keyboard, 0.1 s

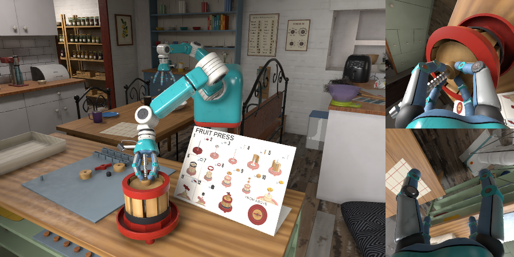R -191 313 1953, 0 100 0, -15 0 -99, 126, tips 0 -73 123, 72 0 123, 0 72 123, -72 0 123. L -155 451 854, 4 79 -62, -73 44 52, 27, tips 0 22 122, 18 0 121, 0 -18 121, -21 0 123. Base. Camera 632, 0 31 95, 100 0 0

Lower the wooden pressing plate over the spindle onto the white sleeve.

L> z14 thumb 0 3 0 index 3 0 1 middle 0 -3 1 ring -3 0 0
